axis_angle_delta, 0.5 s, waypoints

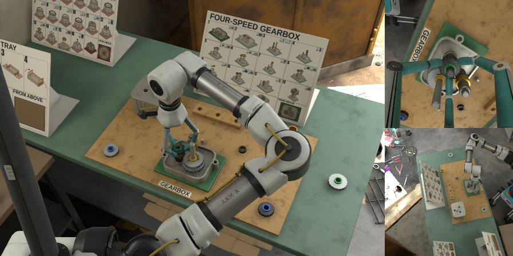R 518 -237 104, 0 -1 -100, 90 -43 0, 33, tips 0 -20 198, 21 13 199, -20 12 199. Base. Camera -278 -378 1157, 64 7 -77, 3 -100 -7

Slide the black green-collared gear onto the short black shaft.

position: 0.0 0.0 -0.9; rotation: -0.40 -0.87 0.30 0.1; gripper: 1.8; thumb: 0.0 1.1 -0.3; index: -1.9 -1.0 -0.7; middle: 1.8 -1.1 -0.7
base: 0.0 0.0 0.0
